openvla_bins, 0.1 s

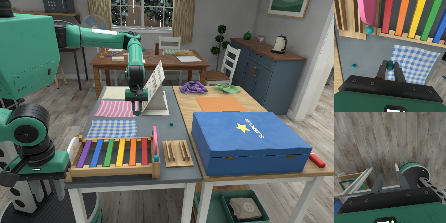R -296 211 538, -5 89 46, -99 1 -12, 40. L -153 4 1083, -5 88 47, -99 1 -11, 22. Base. Camera 688, 4 -88 -47

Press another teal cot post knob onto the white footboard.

128 128 128 128 128 128 93 118 134 115 128 128 128 0 128 128 128
